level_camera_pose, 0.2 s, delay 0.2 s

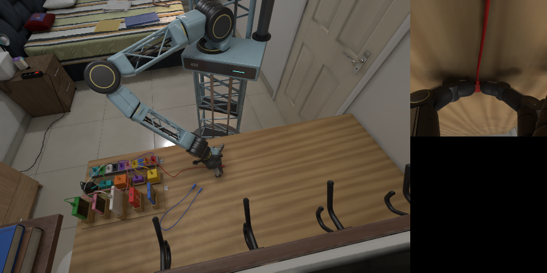R 46 1010 515, 42 90 11, -7 -9 99, 7, tips 0 -18 157, 30 125 157, 0 12 161, -30 122 160. Camera 1016, -3 81 58, 100 4 0
R511752379542590511493491599007t500500500i500500500m500500500r500500500

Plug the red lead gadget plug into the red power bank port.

R512751379542590511493491599000t500503499i500496503m500494497r500499500
